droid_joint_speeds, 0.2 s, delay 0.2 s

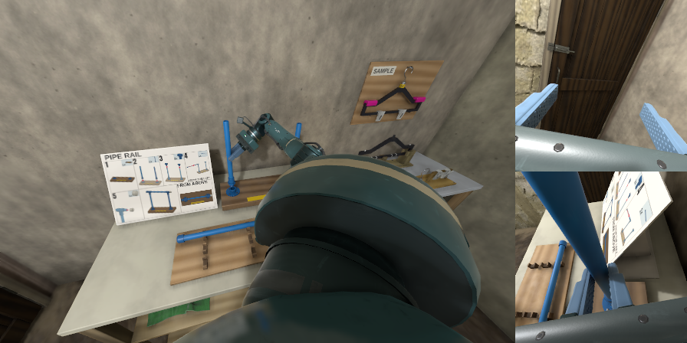R joints 36 63 -9 45 -72 92 -86, 484 -555 1057, 48 66 -58, 81 -59 0, 20. L joints 1 66 48 129 52 -68 -146, 430 471 1386, 98 18 -7, 19 -98 11, 110. Torso joints 497. Base. Head -60 37. Camera 73 -76 1440, 40 -69 -60, -87 -50 0

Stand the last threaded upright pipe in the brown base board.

[0.00, 0.00, 0.00, 0.00, 0.00, 0.00, 0.00, 1.00, 0.00, 0.00, 0.00, 0.00, 0.00, 0.00, 0.00, 0.00, 0.000, 0.000, 0.000, 0.00, 0.00, 0.00]
